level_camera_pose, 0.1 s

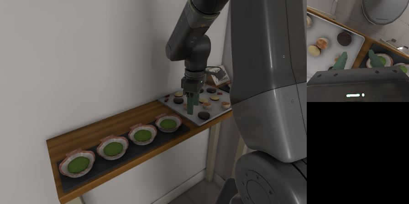R 130 376 609, 0 100 0, -46 0 -89, 61. Base. Camera 443, -3 49 87, 100 6 0
R533594402500600500454500411061 B500500500

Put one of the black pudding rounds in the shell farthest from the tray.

R538594404500600500441500419061
